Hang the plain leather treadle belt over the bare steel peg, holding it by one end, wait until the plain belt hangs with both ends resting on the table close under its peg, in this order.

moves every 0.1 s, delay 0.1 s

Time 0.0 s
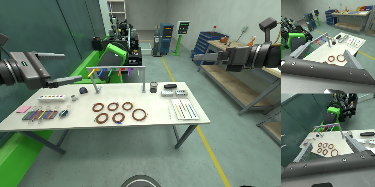C543 R562539343441535573581526553110e651548275 L436543333555531578567540437110e344536252

hold
R500502500 L500502500
R500507500e500508500 L500508500e500508500
R500515500e500516500 L500515500e500516500
R500522500e500523500 L500522500e500523500
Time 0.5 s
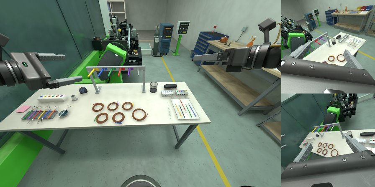C543 R562539343441535573581526553110e651548276 L436543333555531578567540437110e344536252

R500527500e501526499 L500526500e500525500
R500528500e501526498 L500529500e499526499
R500526500e501524498 L500526500e499525499
R500525500e500524499 L500524500e500525500
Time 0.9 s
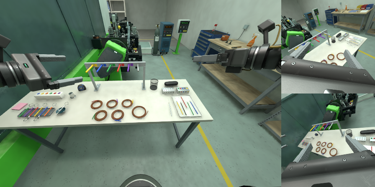C543 R562541343441535573581526553110e651547275 L436545333555531578567540437110e344536252

R500524500e500524500 L500523500e500524500
R500524500e500524500 L500524500e500524500
R500524500e500524501 L500524500e500524500
R500522500e500523501 L500522500e500522500
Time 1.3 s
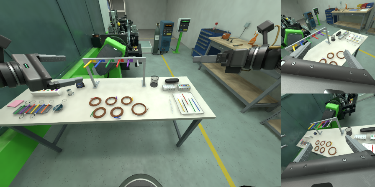C543 R562541343441535573581526553110e651549275 L436545333555531578567540437110e344537252

R500518499e499520501 L500518499e500520500
R500513499e499516503 L500513499e501517500
hold
hold
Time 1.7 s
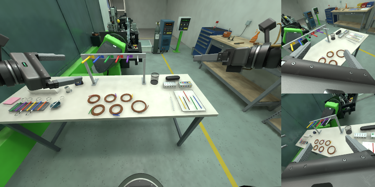C543 R562539343441535573581526553110e651548276 L436543333555531578567540437110e344536252

hold
hold
hold
hold
R496510504495499498500
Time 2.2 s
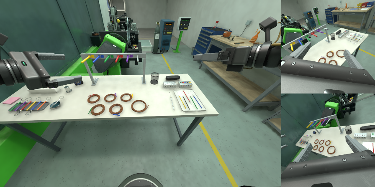C543 R562539343441535573581526553110e651548276 L436543333555531578567540437110e344536252

R491520508490498496500
R485529511485498495500
R482535513483498494500e481489529
R477541515482500494500e480485529
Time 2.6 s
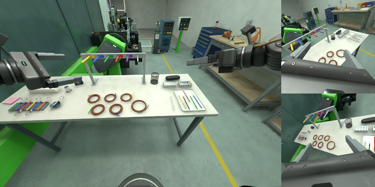C543 R557550347442551563581531550110e645546286 L436543333555531578567540437110e344536252

R474543515484502495500e478486529
R469545515487504497500e476492531
R467545516490505498500
R467546516492506499500
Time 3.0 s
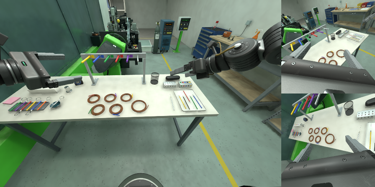C543 R547566353446564555584535541110e638542295 L436543333555531578567540437110e344536252

R468546515493506498500
R469547515493507497500e467513532
R471548515494508496500e463505530
R473549515495509495500e462505528
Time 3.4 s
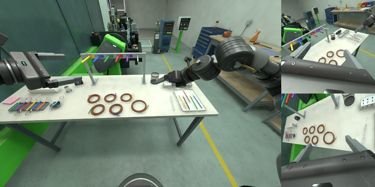C543 R532587360455573551589536527110e621547312 L436543333555531578567540437110e344536252

R476549514496509494500e459509527
R478551514496510493500e457509525
R480552514496510492493e453505524
R481550514497511490500e448505522
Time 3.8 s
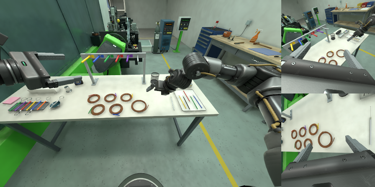C543 R523608366469580551595528513110e604550322 L436543333555531578567540437110e344536252

R483548511498511489463e444500520
R486542508500512487500e438493517
R491534505503512486461e436485512
R495526501503510486500e438487508
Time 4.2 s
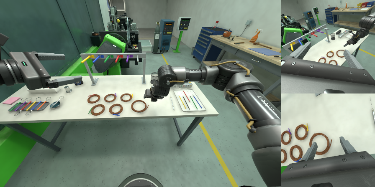C543 R517626370492584554599511497060e580548330 L436543333555531578567540437110e344536252

R498518500503508488500e449489503
R499509500502505493500e468494501
hold
hold
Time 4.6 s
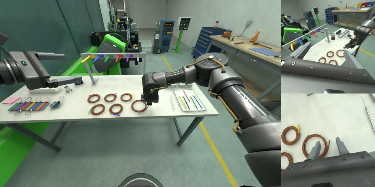C543 R517631370506582556599500489050e567545331 L436543333555531578567540437110e344536252

hold
hold
R500508503501504500467e491501500
R502515508502508500500e482502500
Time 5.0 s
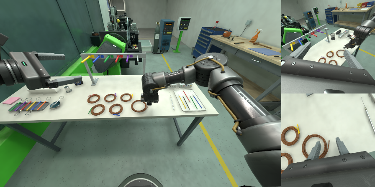C543 R517632370507582556599500488050e564545331 L436543333555531578567540437110e344536252

R503520511503510499500e479510500
R503520511503510499500e481516500
R503520509502509500500e485518501
R503519507502507500500e488517501
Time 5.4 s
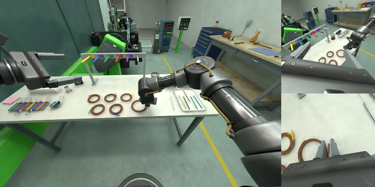C543 R518640375516580558597500474017e557550331 L436543333555531578567540437110e344536252

R502517503502504500500e492514500
R501515498
R500509495
R500506493500500500500
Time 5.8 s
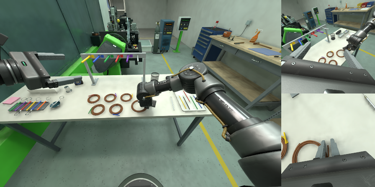C543 R518646375518579558596500470017e555555331 L436543333555531578567540437110e344536252

R501503492
R501502491
R500501494
hold
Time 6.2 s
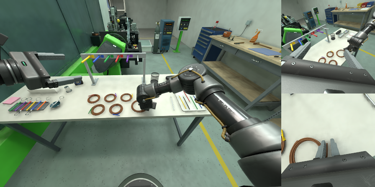C543 R519647372518579559595500470017e555556330 L436543333555531578567540437110e344536252

hold
R500501498499500500483
hold
R500501499
hold
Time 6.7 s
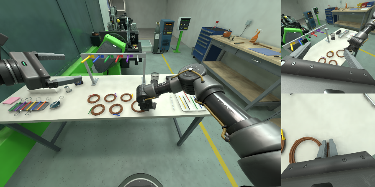C543 R518647372518579558596500470005e555556331 L436543333555531578567540437110e344536252

hold
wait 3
R499492503501497500500
R495485505501494500500
R483485508501492500500
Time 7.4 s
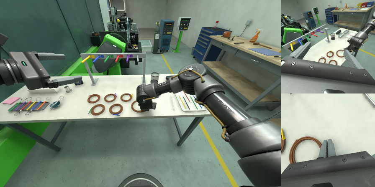C543 R518645372516579559596500473004e556554331 L436543333555531578567540437110e344536252

R471492508500491500500
R463497509499491500500
R461499509499490500500
R465502507501489500500
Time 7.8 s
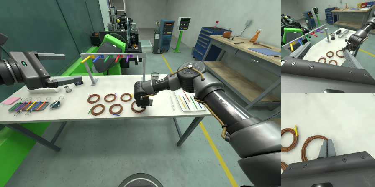C543 R508642375510579560599500483004e551553330 L436543333555531578567540437110e344536252

R471505505503486500500
R478509504506484501500e498502500
R484510504508484501500e505505501
R487508507507487501500e505505502
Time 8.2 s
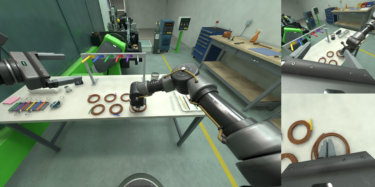C543 R495645378497576565600500504004e547555329 L436543333555531578567540437110e344536252

R491505513506491501500
R501501520505496501500
R511500524504499501500e515507502
R519499527504502501500e521511503
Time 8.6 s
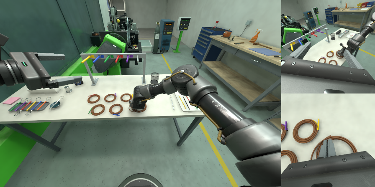C543 R492647383490571570599500515004e548557330 L436543333555531578567540437110e344536252

R523500529503503501500
R525500529503503500500
R524500528503503500500
R522499528503503500500e515509501
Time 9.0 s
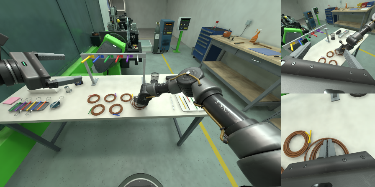C543 R502647396492567574599500511004e556560331 L436543333555531578567540437110e344536252

R521499530503502501500e515512500
R515500532503500501500
R507499534503497501500e501511499
R495499534503494500500e494517498
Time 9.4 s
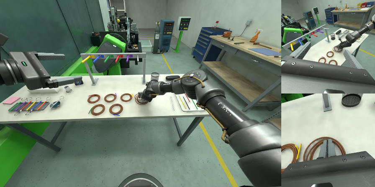C543 R509647407493564576600500509004e560563331 L436543333555531578567540437110e344536252

R487500532502492500500e486518497
R479500526502491501500e478514496
R474499520501491501500e472514495
R471499516501491500500e470520493
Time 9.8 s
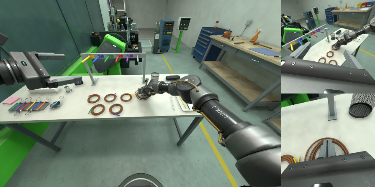C543 R505646420485562577598500519004e555569329 L436543333555531578567540437110e344536252

R472499514501492500500
R479494505503492502500
R486486495504492504500
R495477484503493504500
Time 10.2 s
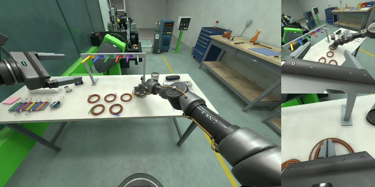C543 R494645425475560576595500531004e548574327 L436543333555531578567540437110e344536252

R497471475501493504500
R494466467497492503500
R489461462494492501500
R487456463492493500500
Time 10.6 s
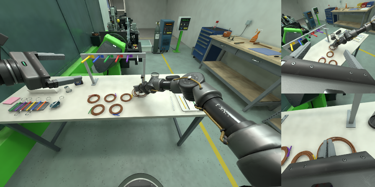C543 R491633414464558573591505541004e562559331 L436543333555531578567540437110e344536252

R488453468492494500500
R491448479493496500500
R495445489495498501500e505457495
R497442497496500502500
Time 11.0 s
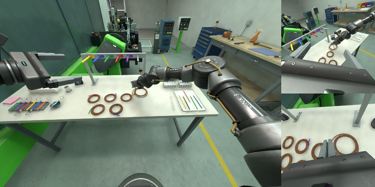C543 R487616404459564565588509546004e567546331 L436543333555531578567540437110e344536252

R498441503497501502500
R498441506498502502500
R498443506499502502500 L500500500
R499442507499503503500
